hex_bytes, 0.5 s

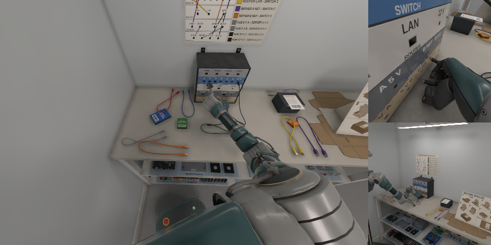R 220 635 577, -8 87 49, 98 -1 18, 11, tips 17 29 106, 18 66 108, 6 44 74, -10 40 66, -21 39 60. Base. Camera 633, 0 82 58, 100 0 0

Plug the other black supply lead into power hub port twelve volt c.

80C8027F8800800800F308008357FE8067CD800800800800800800800800800800800800800
